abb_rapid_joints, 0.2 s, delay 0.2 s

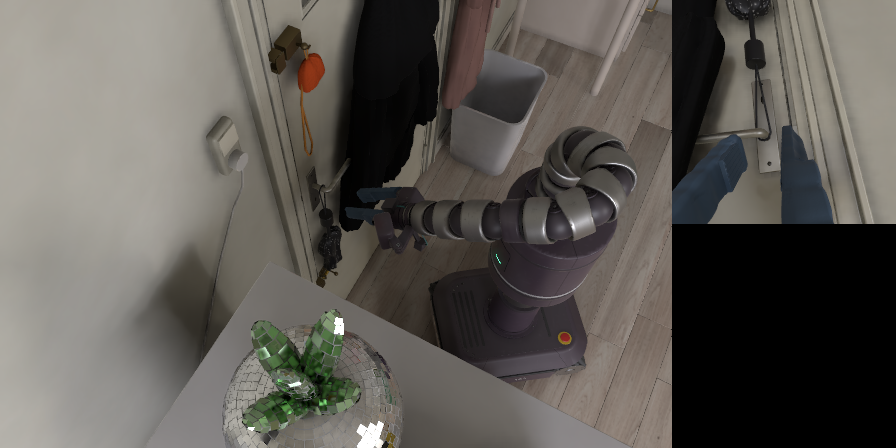R joints -22 3 -31 34 23 5 60, 554 -21 1076, 66 -50 -56, 60 80 0, 40. Torso joints 156. Camera 615 795 2515, -1 -48 -88, -99 12 -6
MoveAbsJ [-21.8,2.9,-30.9,34.1,23.1,4.6,59.8], vmax, fine, tool0;
g_MoveTo 40.2;
Set_torso [155.7];

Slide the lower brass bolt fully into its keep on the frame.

MoveAbsJ [-25.3,7.9,-31.1,36.0,28.3,0.1,67.0], vmax, fine, tool0;
